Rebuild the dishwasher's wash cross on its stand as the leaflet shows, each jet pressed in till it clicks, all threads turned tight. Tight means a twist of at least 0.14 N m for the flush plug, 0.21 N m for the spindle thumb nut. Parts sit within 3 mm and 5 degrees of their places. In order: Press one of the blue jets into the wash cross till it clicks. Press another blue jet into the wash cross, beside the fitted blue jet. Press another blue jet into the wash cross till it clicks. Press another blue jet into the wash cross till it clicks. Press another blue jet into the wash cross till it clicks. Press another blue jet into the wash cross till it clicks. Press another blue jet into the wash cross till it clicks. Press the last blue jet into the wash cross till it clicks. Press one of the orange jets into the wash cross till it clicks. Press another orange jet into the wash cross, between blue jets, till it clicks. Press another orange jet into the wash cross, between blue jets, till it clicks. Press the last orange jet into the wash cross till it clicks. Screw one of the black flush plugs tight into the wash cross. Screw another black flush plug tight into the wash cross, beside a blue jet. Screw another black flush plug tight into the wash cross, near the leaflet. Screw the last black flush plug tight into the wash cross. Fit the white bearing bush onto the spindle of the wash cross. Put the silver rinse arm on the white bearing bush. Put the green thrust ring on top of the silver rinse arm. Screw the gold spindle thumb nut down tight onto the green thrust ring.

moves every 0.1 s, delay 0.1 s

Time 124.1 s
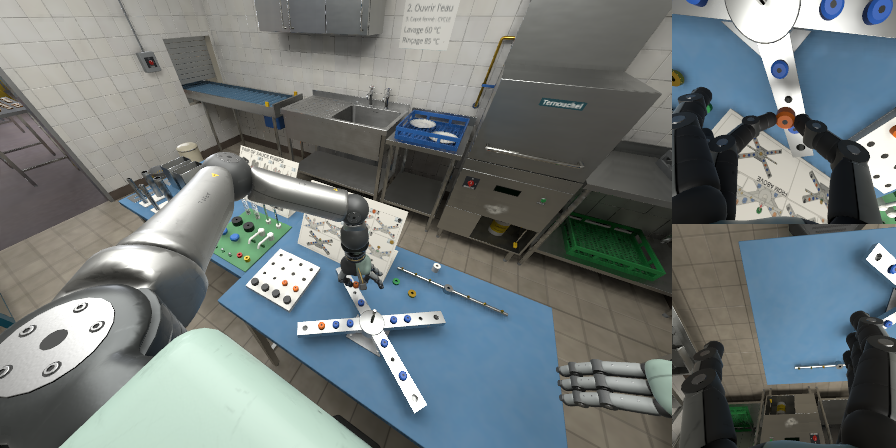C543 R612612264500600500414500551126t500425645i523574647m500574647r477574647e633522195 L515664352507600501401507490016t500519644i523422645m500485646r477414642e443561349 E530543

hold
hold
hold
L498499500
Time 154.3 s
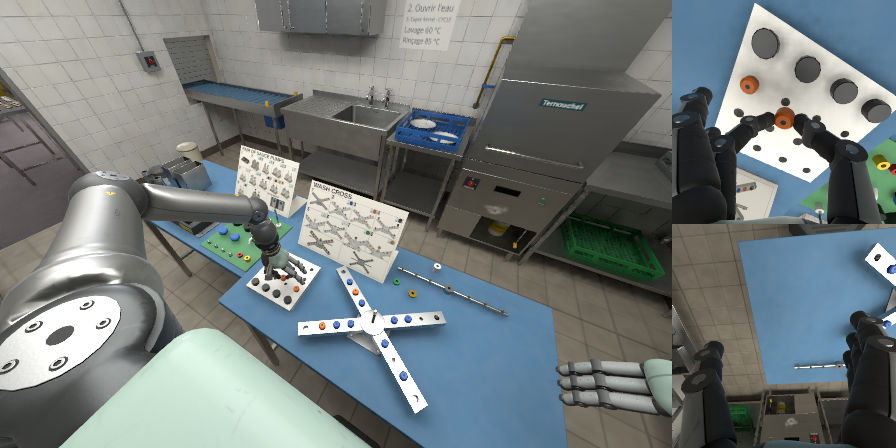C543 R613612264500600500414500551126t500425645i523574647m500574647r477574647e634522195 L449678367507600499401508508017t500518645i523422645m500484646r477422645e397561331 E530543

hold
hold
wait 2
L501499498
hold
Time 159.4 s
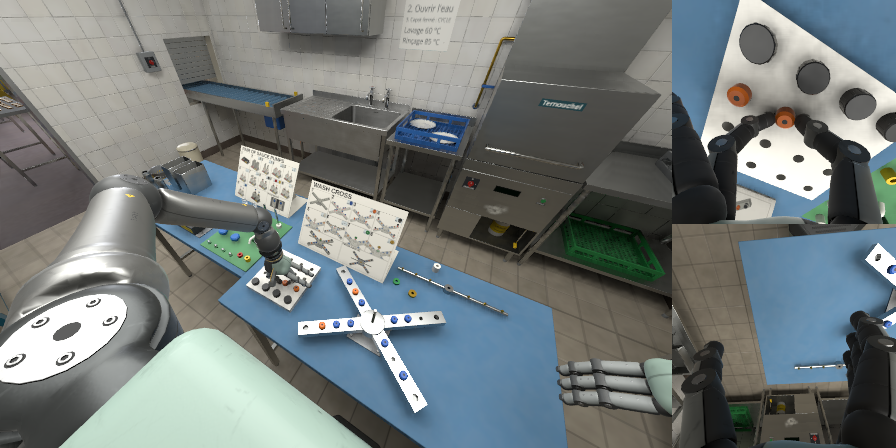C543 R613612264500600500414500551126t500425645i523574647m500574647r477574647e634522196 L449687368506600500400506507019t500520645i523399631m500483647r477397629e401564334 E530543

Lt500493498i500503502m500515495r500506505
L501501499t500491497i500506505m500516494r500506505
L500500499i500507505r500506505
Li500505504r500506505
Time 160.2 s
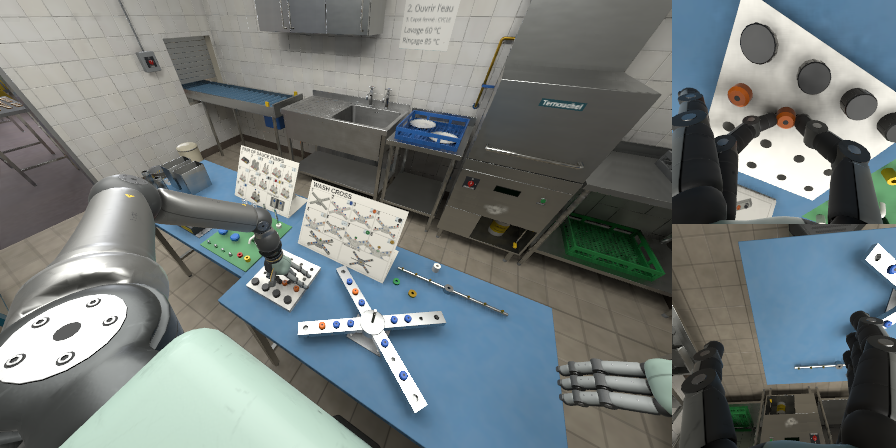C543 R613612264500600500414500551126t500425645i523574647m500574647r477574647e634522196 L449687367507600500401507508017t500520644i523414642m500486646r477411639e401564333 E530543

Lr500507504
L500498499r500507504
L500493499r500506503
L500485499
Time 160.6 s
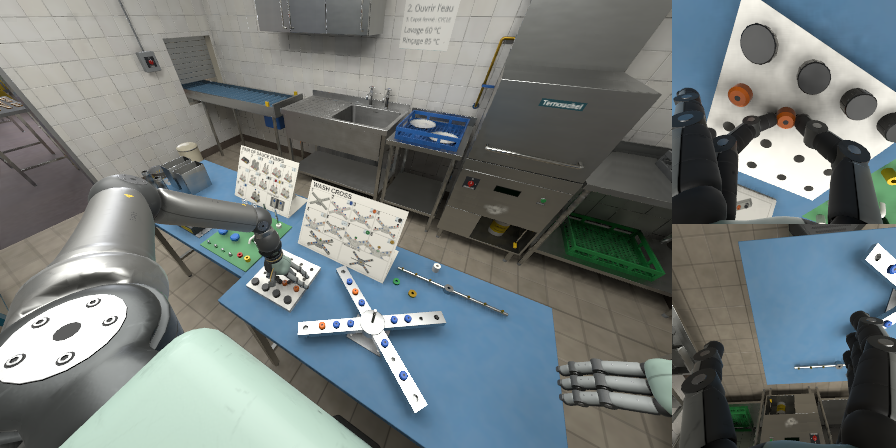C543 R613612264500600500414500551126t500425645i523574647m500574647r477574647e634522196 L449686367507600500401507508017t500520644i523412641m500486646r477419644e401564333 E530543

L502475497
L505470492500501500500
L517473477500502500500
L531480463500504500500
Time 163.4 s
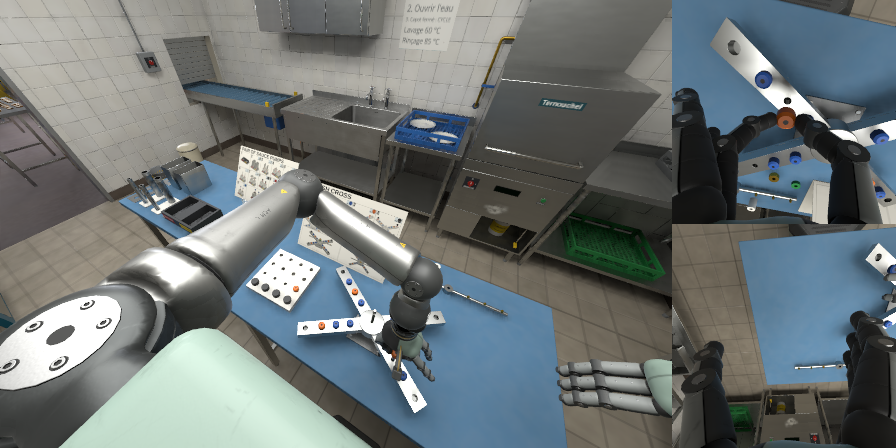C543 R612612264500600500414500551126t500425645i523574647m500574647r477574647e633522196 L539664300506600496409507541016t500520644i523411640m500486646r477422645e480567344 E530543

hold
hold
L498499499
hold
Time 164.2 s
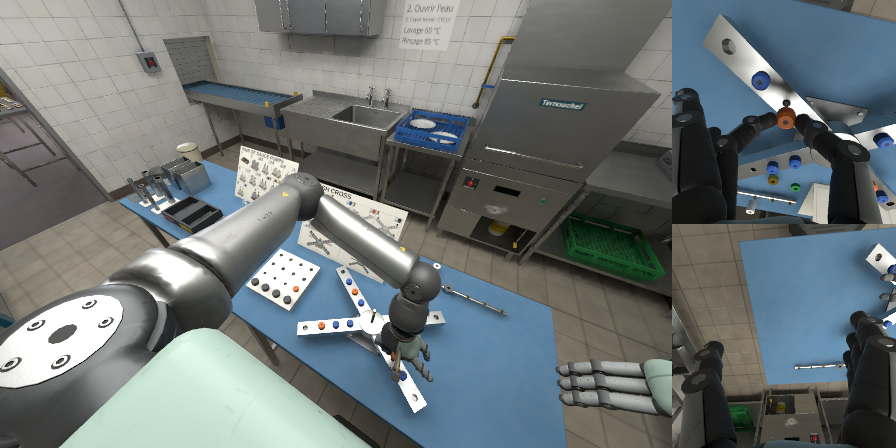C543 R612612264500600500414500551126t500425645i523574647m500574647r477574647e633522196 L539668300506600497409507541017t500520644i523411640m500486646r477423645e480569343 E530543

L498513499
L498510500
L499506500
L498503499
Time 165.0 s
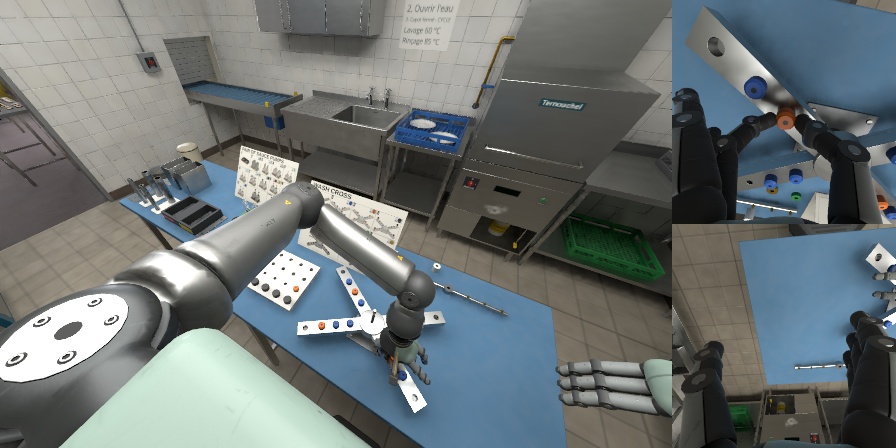C543 R612612264500600500414500551126t500425645i523574647m500574647r477574647e633522196 L539674300507600498409507541016t500520644i523411640m500486646r477423645e480573342 E530543

L496501501t500474488m500536479r500496499
L496503501t500472485i500499499m500540474r500498499
L497505500t500473486r500501500
L497506500500500500500i500502501m500541474r500502501
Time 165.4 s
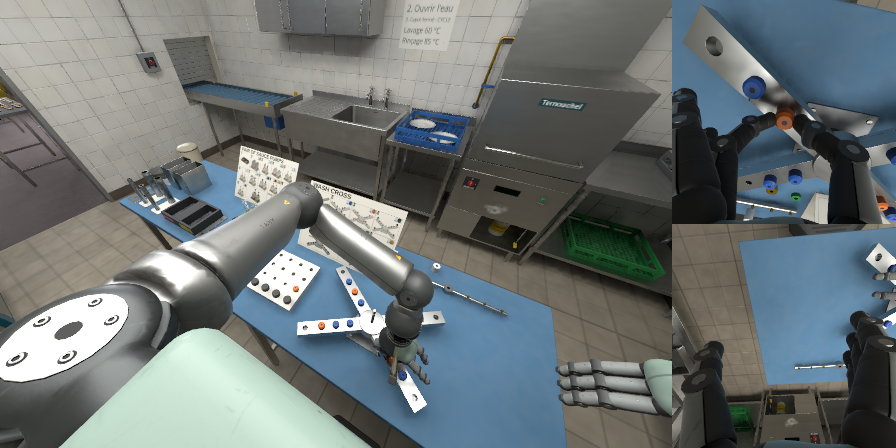C543 R612612264500600500414500551126t500425645i523574647m500574647r477574647e633522196 L539675301507600498409508541015t500518643i523410640m500485646r477420644e479574343 E530543

L497507500i500504502r500502501
L497509500i500505503
L497510500
Lt500475487i500505502
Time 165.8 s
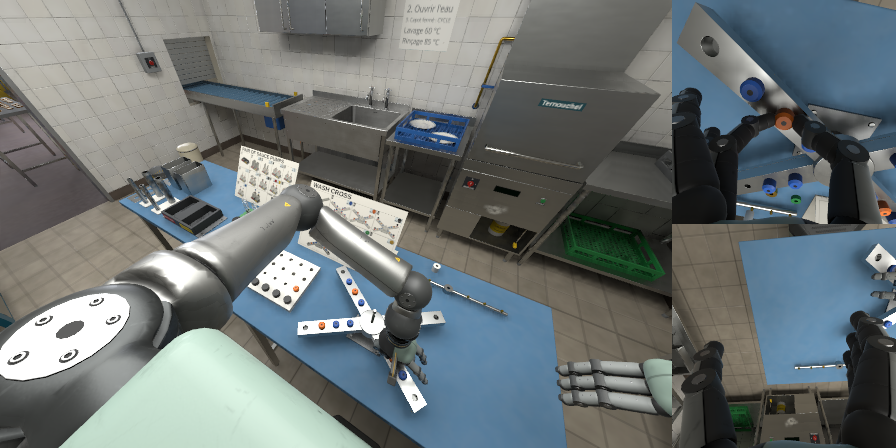C543 R613612264500600500414500551126t500425645i523574647m500574647r477574647e634522196 L539676301507600498409508541014t500516643i523415642m500485646r477422645e480575343 E530543

Li500503501m500542473
Li500503501
Li500504502
L497506500t500481492i500503501m500534482
L497504500t500493498i500501500m500513496e501499500
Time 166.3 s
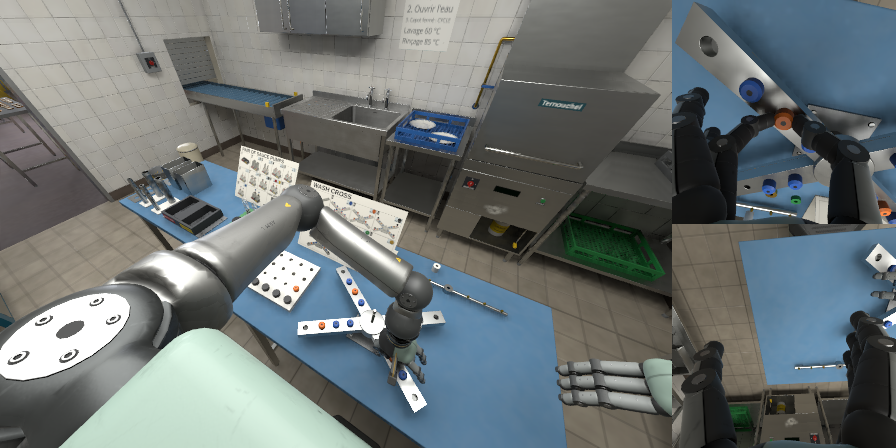C543 R613612264500600500414500551126t500425645i523574647m500574647r477574647e633522196 L539676301507600498409507541014t500516642i523420644m500485646r477422645e480575343 E530543

L497501500t500501500i500498499m500501500
L497498500i500497499m500501500
L497495500
L498491499m500502499
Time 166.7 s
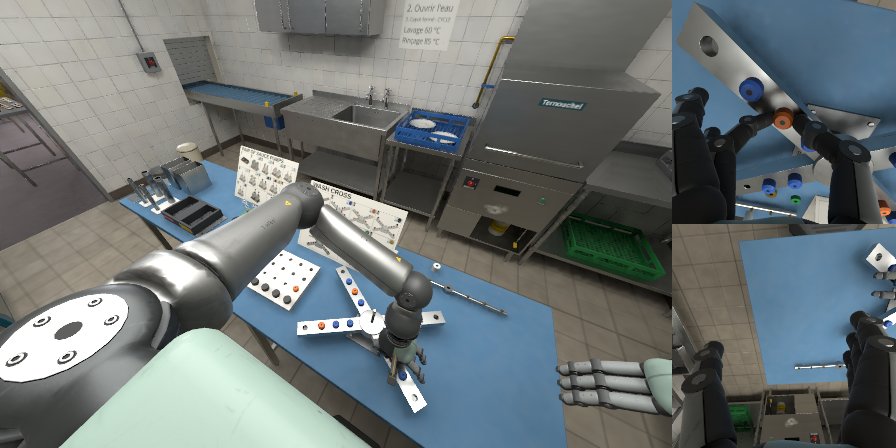C543 R612612264500600500414500551126t500425645i523574647m500574647r477574647e633522196 L538676300507600498409507541019t500518643i523419643m500482647r477422645e480574342 E530543

L499489498t500500501i500480486m500509497r500476485
L499492498t500489497i500484490m500525489r500480488
Lt500479491i500493496m500536478r500491494
L499500500t500504502i500492494m500495503r500492493
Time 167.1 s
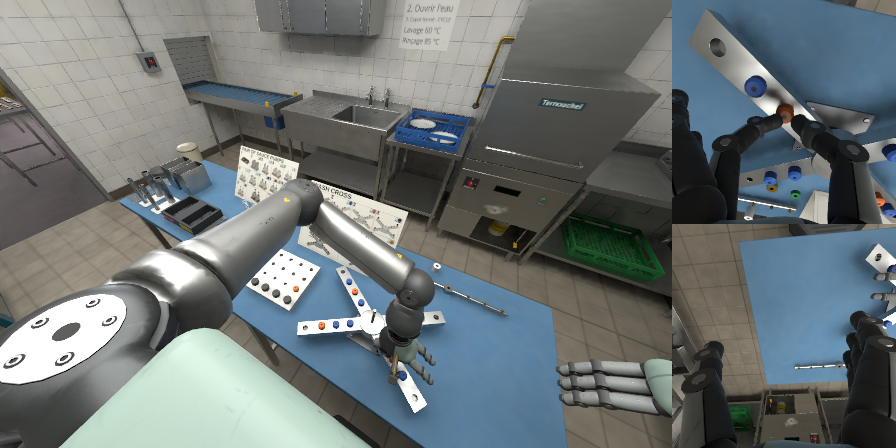C543 R612612264500600500414500551126t500425645i523574647m500574647r477574647e633522196 L539672300507600498409508541000t500514642i523404634m500497641r477404635e480572343 E530543

L499502500t500505504
L499505500t500503502i500494495m500493504
L499506499t500490497i500501500m500513494r500502502
L498505500t500483492i500506505m500523487r500506505
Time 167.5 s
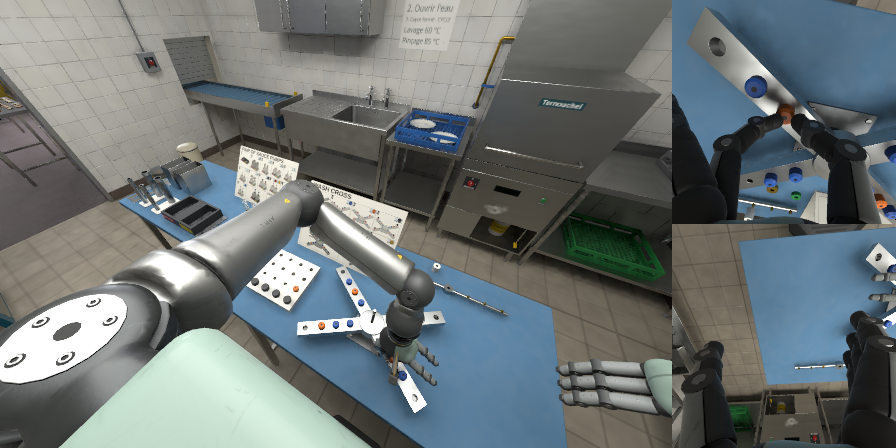C543 R612612264500600500414500551126t500425645i523574647m500574647r477574647e633522196 L539673300507600498409508541006t500516644i523398630m500492644r477398630e480572343 E530543

L497504500500500501500t500488495i500506505m500518492
Lt500493497i500506505m500507498r500506505
Lt500498500i500506505m500501502r500507505
Lt500500501i500505504m500497503
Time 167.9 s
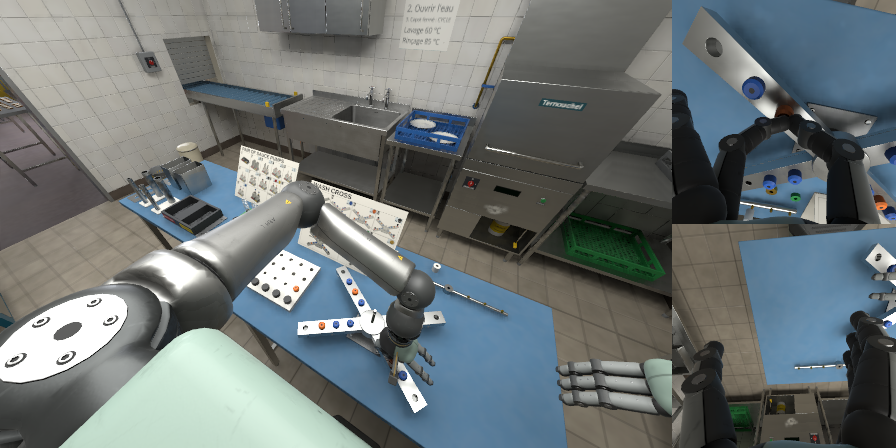C543 R613612264500600500414500551126t500425645i523574647m500574647r477574647e633522196 L539674300507600498409507541000t500512643i523405636m500500641r477405636e480573342 E530543

L499497499t500503501i500501500m500492504r500501500
L499491500t500509501i500495496m500482505r500493494
L498481500t500512501m500478504r500488491
L495472501t500511501i500493494m500482502
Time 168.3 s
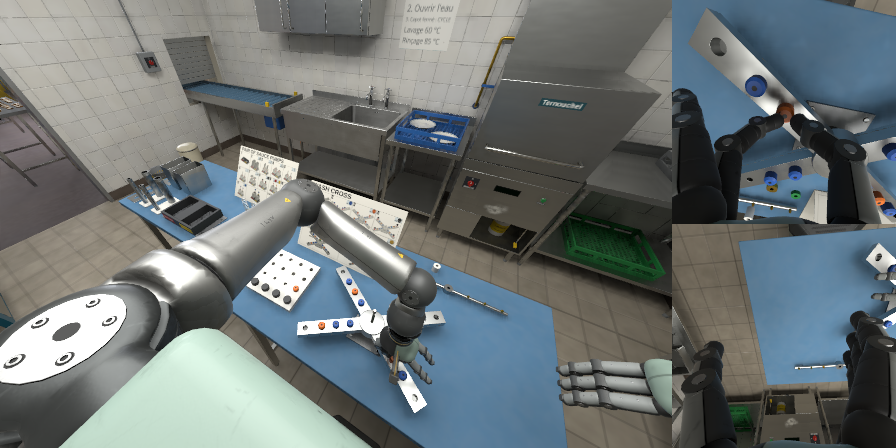C543 R612612264500600500414500551126t500425645i523574647m500574647r477574647e633522196 L538670300506600498409507541017t500520645i523407637m500485646r477403634e480570343 E530543

L481473507500501500500i500495496
L465478514500502500500e466481513
L453488520500502500500e452484514
L448496523500502500500i500496497
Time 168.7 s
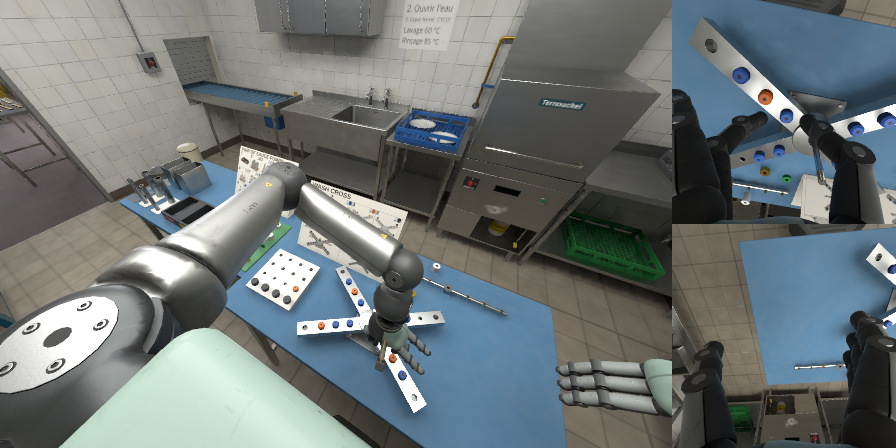C543 R612612264500600500414500551126t500425645i523574647m500574647r477574647e633522196 L528661305507600498410507543034t500526645i523404635m500475647r477397629e471565347 E530543

L447500524500503500500i500496497
L448501524500503500500i500496497
L449503526500503500500i500496496
L451504529500503500500i500496496e438493491
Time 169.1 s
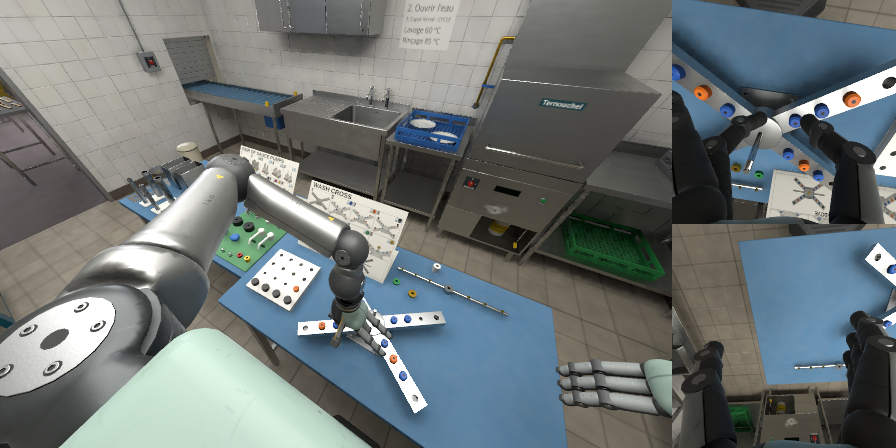C543 R613612264500600500414500551126t500425645i523574647m500574647r477574647e634523195 L506661315507600497412508547034t500526645i523401632m500475647r477397629e445562349 E530543

L453506533501503500500
L455508536501503500500
L458511537500503501500
L461513539500503501500
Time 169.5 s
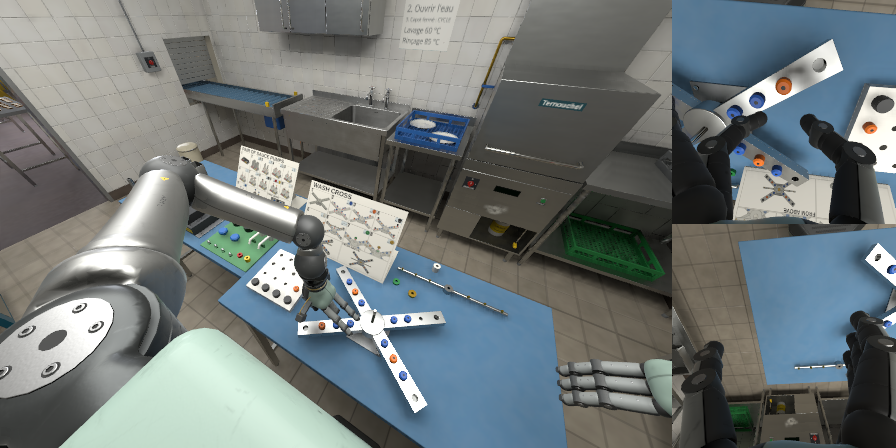C543 R613612264500600500414500551126t500425645i523574647m500574647r477574647e634523196 L486664330507600497414507551034t500527645i523398629m500475647r477397629e419560344 E530543

L464514541
L465514543501502500500e480498489
L467514541501503500500
L470513538501503500500
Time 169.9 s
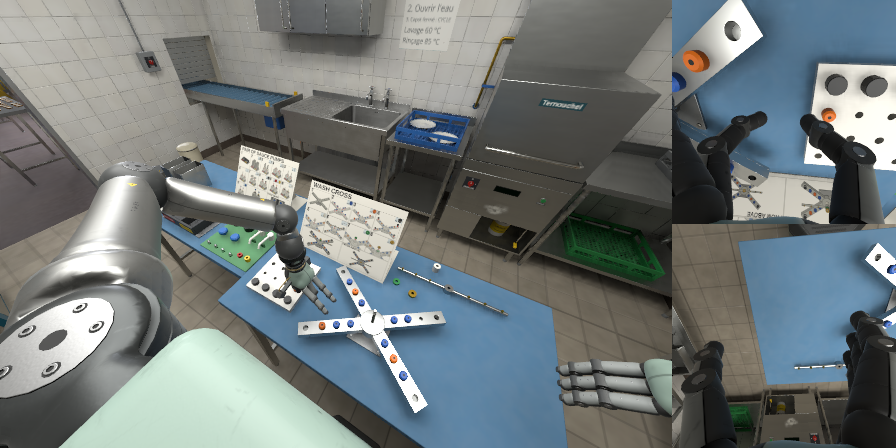C543 R613612264500600500414500551126t500425645i523574647m500574647r477574647e634522196 L470671348506600496416507554034t500527645i523397629m500475647r477397629e405559337 E530543

L475511530500502500500
L481507522
L490503511501501500500
hold
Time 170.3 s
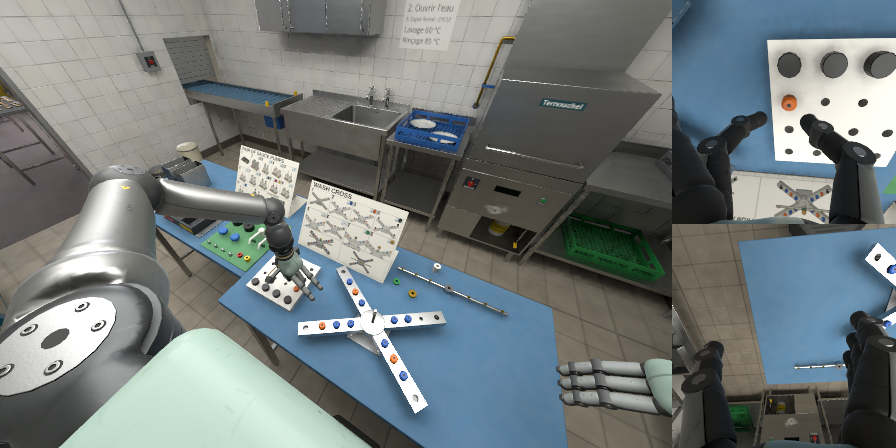C543 R613612264500600500414500551126t500425645i523574647m500574647r477574647e634522195 L460675361506600496418507556034t500527645i523397629m500475647r477397629e403560335 E530543

hold
hold
hold
hold
hold
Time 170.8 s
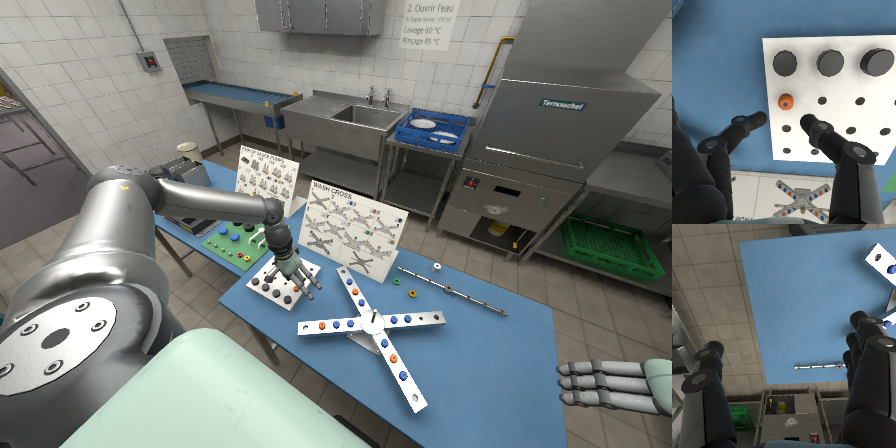C543 R613612264500600500414500551126t500425645i523574647m500574647r477574647e634522195 L460675361506600497418507557034t500527645i523397629m500475647r477397629e402560335 E530543

L501499499
hold
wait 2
L500507499t500498499m500502499
L501515499499500500500t500495498i500502502m500507498r500501501
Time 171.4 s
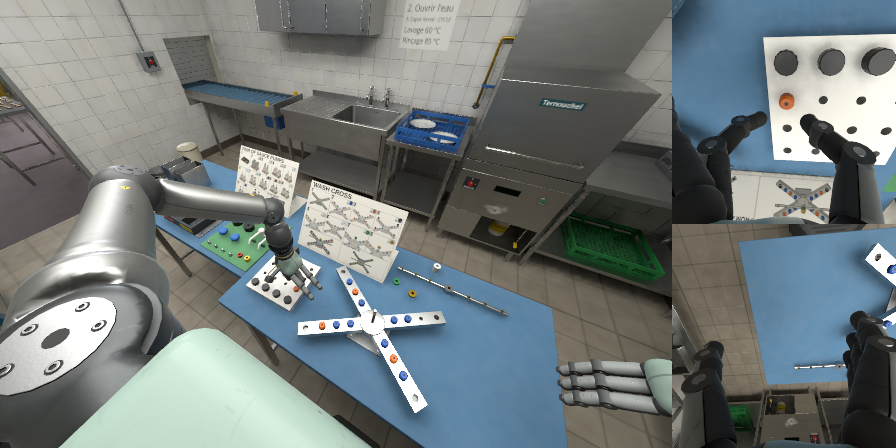C543 R613612264500600500414500551126t500425645i523574647m500574647r477574647e634522196 L461675361506600497418507557034t500527645i523397629m500475647r477397629e402560335 E530543

L501517500t500499500i500500501m500501500r500500499
L500515500t500496499i500502502m500505499r500501501
L500512500t500501501i500500499m500498501r500499499
L499510499t500500501m500500501
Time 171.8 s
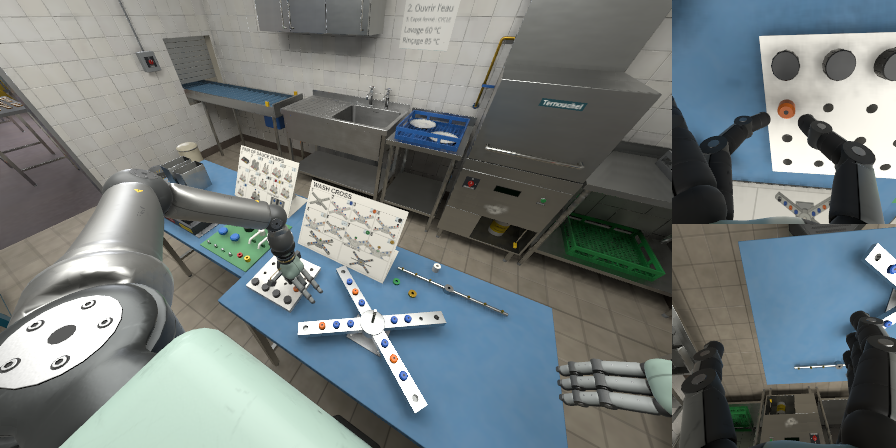C543 R613612264500600500414500551126t500425645i523574647m500574647r477574647e634522195 L461683361506600495418507557027t500523644i523399631m500479646r477400631e406564337 E530543

L499510499t500497501m500502501e506502503
L500510498t500496500m500504500
Lt500495500m500505500
Lt500495500m500505500
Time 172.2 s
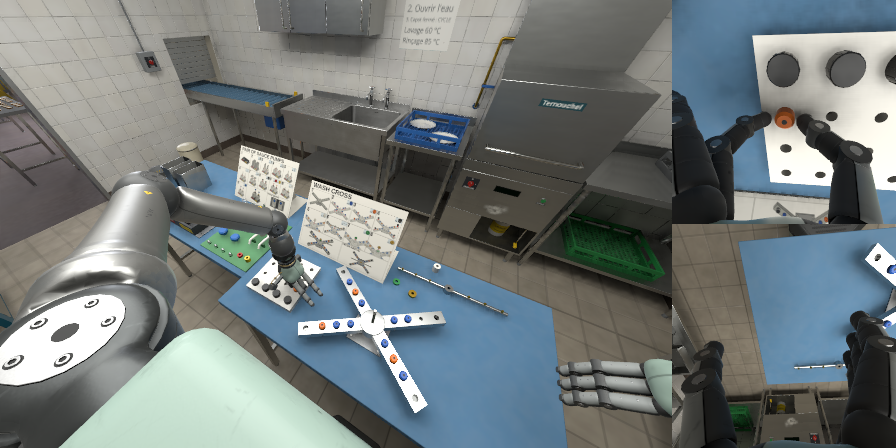C543 R613612264500600500414500551126t500425645i523574647m500574647r477574647e634523196 L461687361506600496418507557024t500522645i523402633m500480647r477399631e408565338 E530543

Lm500505500
Lt500501500m500501500
Lt500497499i500496497m500506498r500499499
Lt500494498i500499499m500511496r500502502
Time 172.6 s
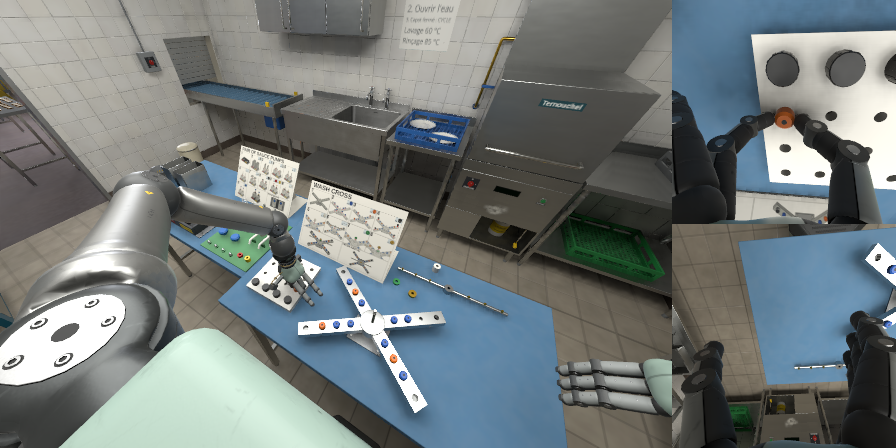C543 R613612264500600500414500551126t500425645i523574647m500574647r477574647e634522196 L461687361505600496418507557019t500520645i523402633m500483647r477399631e408565338 E530543

Lt500491497i500503503m500514494r500506504
L500501499i500506505r500507506
L500500499t500491497i500506505r500507505
Li500506505r500504503
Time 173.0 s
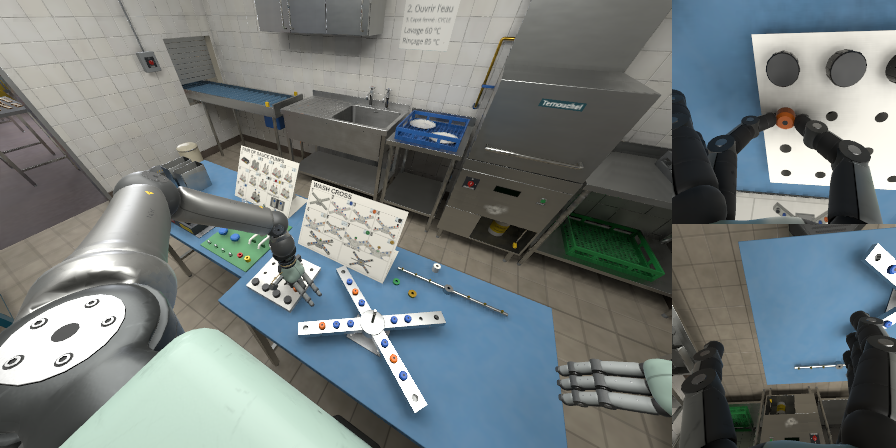C543 R613612264500600500414500551126t500425645i523574647m500574647r477574647e634522196 L461687361505600496418507557017t500519644i523405636m500485646r477408638e408565338 E530543

Li500506504r500503502
Lr500504503
Li500503502r500502501
Li500504502r500502501
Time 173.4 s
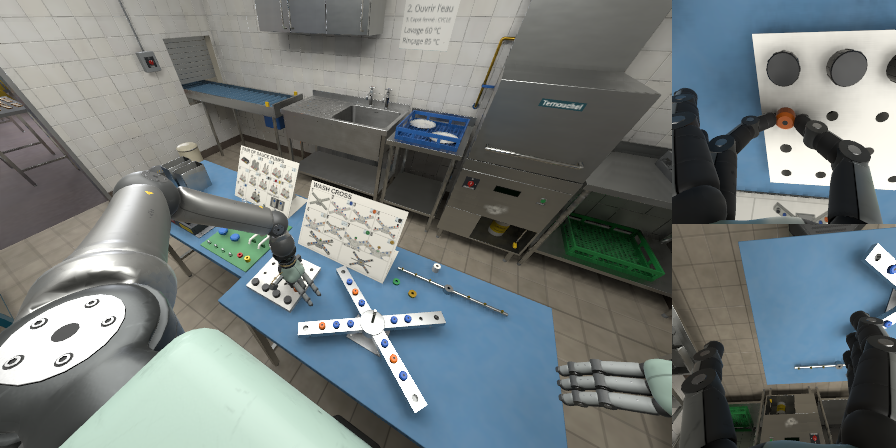C543 R613612264500600500414500551126t500425645i523574647m500574647r477574647e634522196 L461687361506600496418507557017t500519644i523411640m500485646r477411640e408565338 E530543

hold
L499498498
L499493498i500504502r500496497
L500485499i500505502
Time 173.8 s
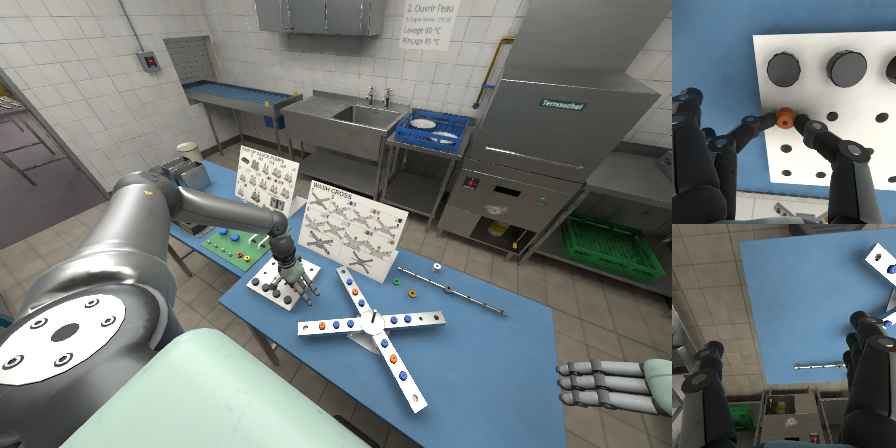C543 R613612264500600500414500551126t500425645i523574647m500574647r477574647e634522196 L461686361506600496418507557017t500519644i523415642m500485646r477417643e407565337 E530543

L502476499
L508470498i500504502
L527473497
L547480495
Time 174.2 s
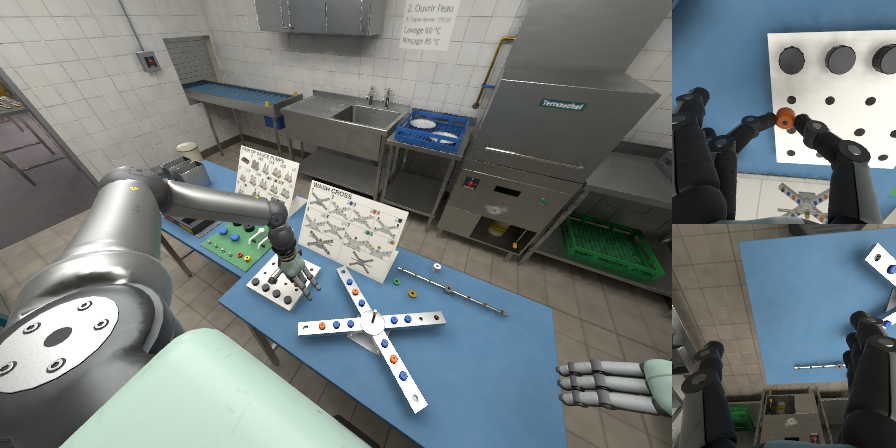C543 R613612264500600500414500551126t500425645i523574647m500574647r477574647e634523196 L464676361506600496418507556017t500519644i523420644m500485646r477417643e405561336 E530543

L558484495e543497522
L560486495e548497521
L559486494e549497518
L559486491
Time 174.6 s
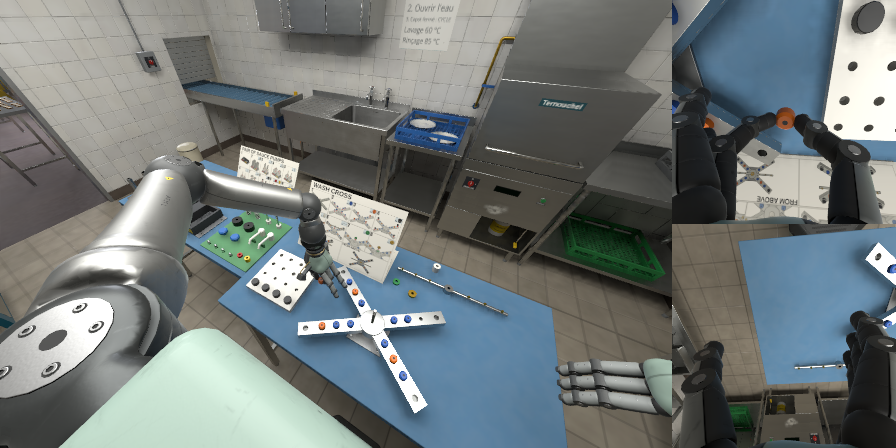C543 R613612264500600500414500551126t500425645i523574647m500574647r477574647e634523195 L489670359506600496418507557017t500519644i523421645m500485646r477417643e420560344 E530543

L557488488
L558489486
L557492483
L557494480e554502501
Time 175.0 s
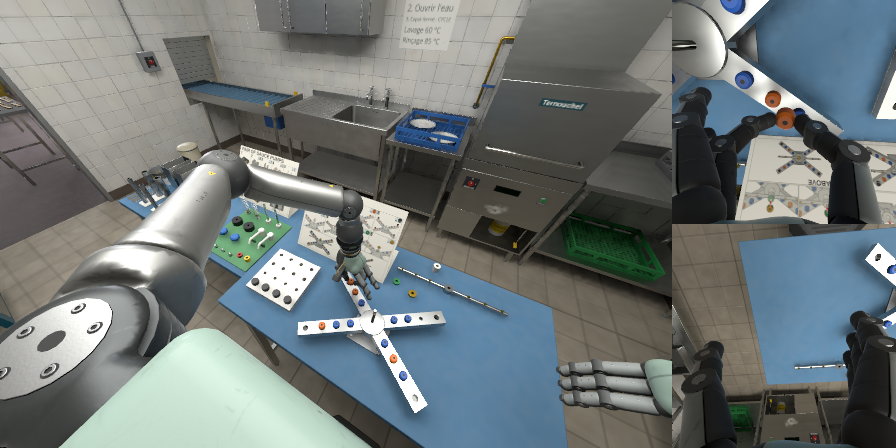C543 R613612264500600500414500551126t500425645i523574647m500574647r477574647e634522195 L515664355506600496418507557017t500519644i523421645m500485646r477417643e442560349 E530543

L556497477e554502497
L555497475e556504494
L552499472e553506490
L551500470e552507486
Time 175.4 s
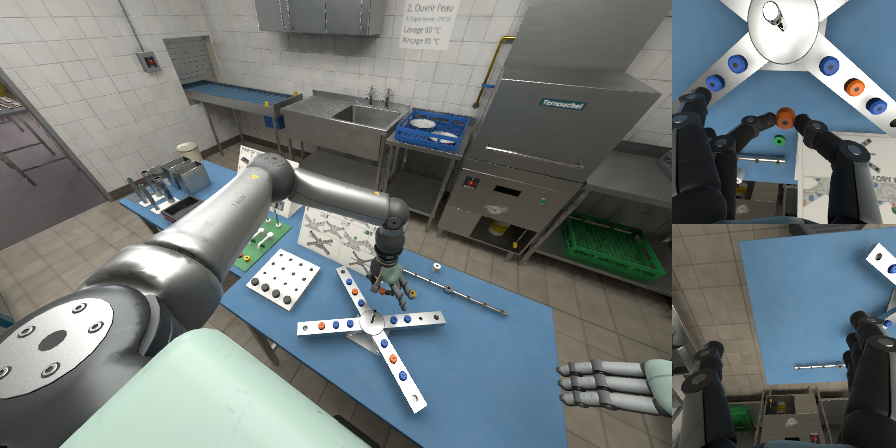C543 R612612263500600500414500551126t500425645i523574647m500574647r477574647e633522195 L539663344506600496418507557017t500519644i523421645m500485646r477417643e465560348 E530543

L549501470e552507482
L547501472e548507480
L538501477499500499500e539505482
L526500483
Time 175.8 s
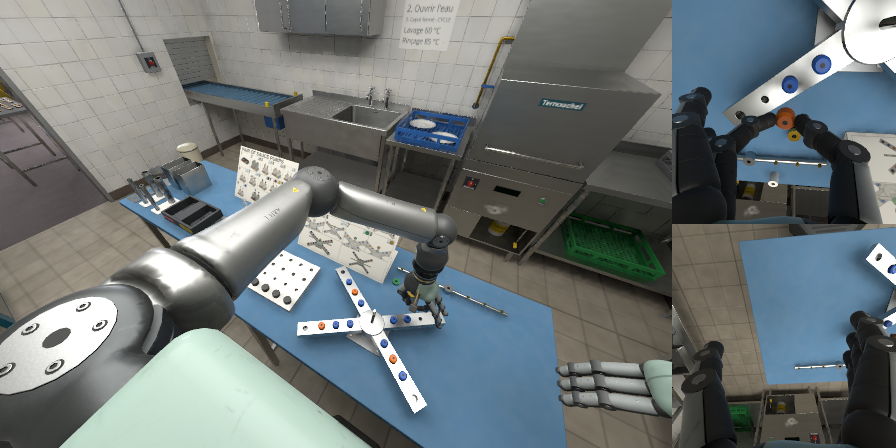C543 R612612263500600500414500551126t500425645i523574647m500574647r477574647e633522196 L561664332506600496418507557017t500519644i523421645m500485646r477417643e487563341 E530543

L514499491
hold
hold
hold
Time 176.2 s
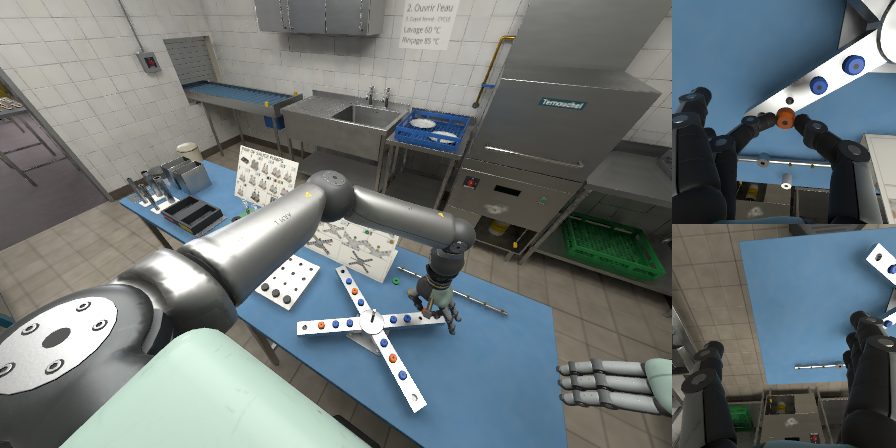C543 R612612264500600500414500551126t500425645i523574647m500574647r477574647e633522196 L567664329506600496418508557017t500519644i523421645m500485646r477417643e494564337 E530543

hold
L499499499
L498499499
hold
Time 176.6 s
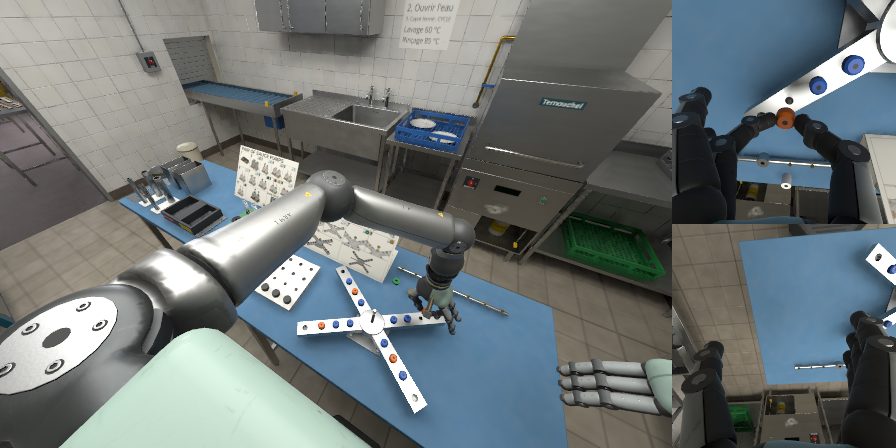C543 R612612264500600500414500551126t500425645i523574647m500574647r477574647e633522195 L567664329506600496418508557017t500519644i523421645m500485646r477417643e494564337 E530543

hold
hold
L497508501501499501500
L497517502
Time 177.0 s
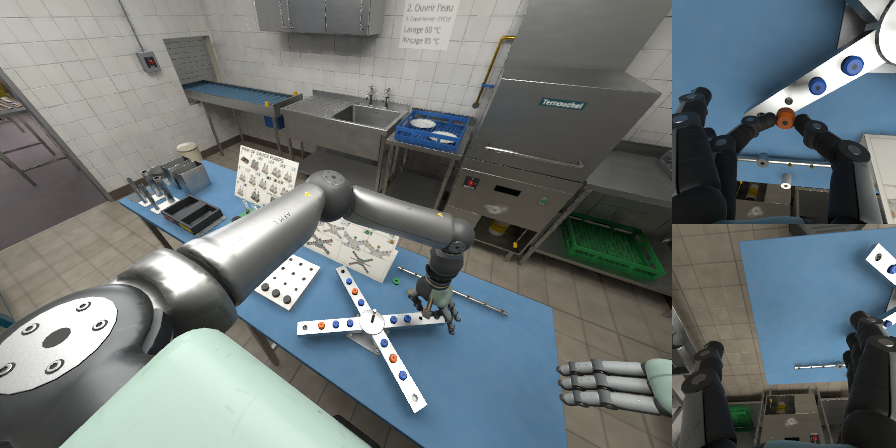C543 R612612264500600500414500551126t500425645i523574647m500574647r477574647e633522195 L566665330506600496418507556017t500519644i523421645m500485646r477417643e494565337 E530543

L498517501
L498514500
L498511499
L499509499
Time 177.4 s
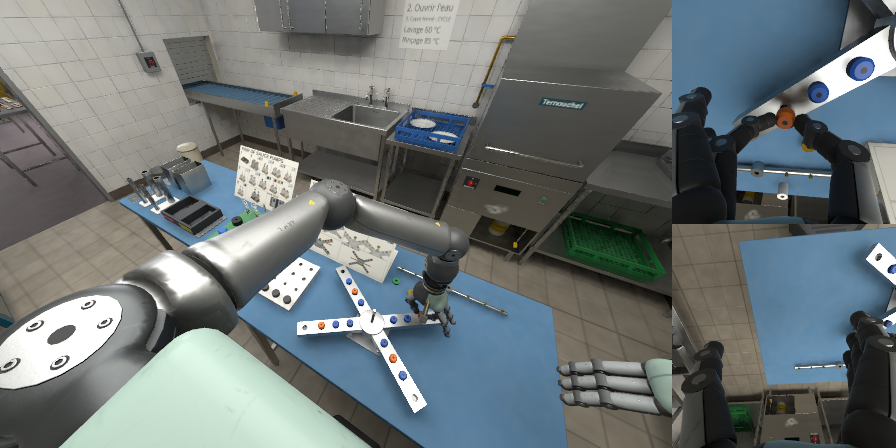C543 R612612264500600500414500551126t500425645i523574647m500574647r477574647e633522195 L566672330505600496417506556017t500519644i523421645m500485646r477417643e495569336 E530543

hold
hold
hold
L496502500497500496500t500489496m500517493r500494496
